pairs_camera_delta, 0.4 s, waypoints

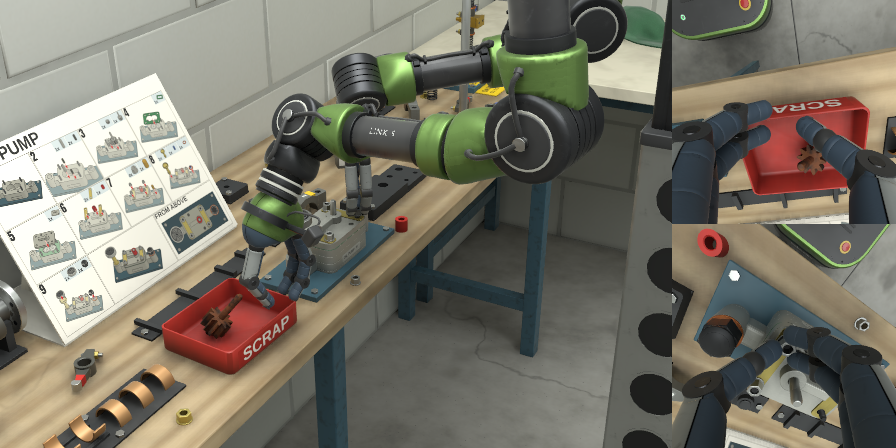R 34 -32 1544, 4 90 42, 12 42 -90, 2, tips 0 -10 145, 12 8 146, -12 9 146. L -80 95 1297, 4 88 47, -73 34 -59, 20, tips 0 19 145, 12 -18 147, -12 -18 146. Base. Camera 1578, -3 -88 -47

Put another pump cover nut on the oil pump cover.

R: position x=+1 y=+0 z=+0 rotation rx=+0.0 ry=+0.1 rz=+0.1 grip=+5 thumb thumb_x=+0 thumb_y=-3 thumb_z=+0 index index_x=+0 index_y=+3 index_z=+0 middle middle_x=+0 middle_y=+3 middle_z=+0 | L: position x=+0 y=+0 z=+0 grip=-1 thumb thumb_x=+0 thumb_y=+0 thumb_z=-1 index index_x=+0 index_y=-1 index_z=+0 middle middle_x=+0 middle_y=-1 middle_z=+0 | base forward=+0 left=+0 turn_left=+0.0
